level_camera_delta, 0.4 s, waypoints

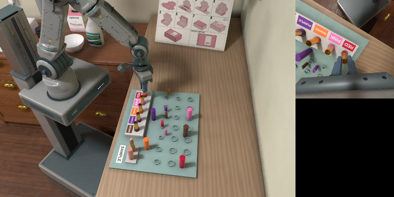R -71 832 859, 0 100 0, -41 0 91, 15. Camera 912, -5 72 69, 100 6 0

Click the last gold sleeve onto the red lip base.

R500523500500500500486
